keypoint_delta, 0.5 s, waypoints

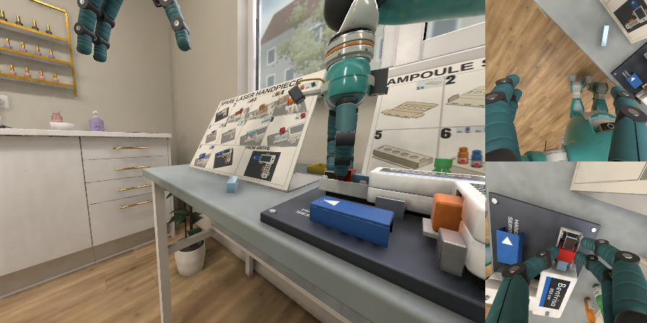R 152 36 249, 0 100 -1, 47 1 88, 25, tips 0 -19 146, 12 29 147, -12 18 148. L -157 -144 257, 0 100 0, 99 0 -14, 126, tips 0 75 145, 12 -74 147, -12 -74 147. Base. Camera 97, 0 12 99, 100 0 0

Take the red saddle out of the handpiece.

R500494500506500514492500486t500508497i500499500m500491497 B500500500
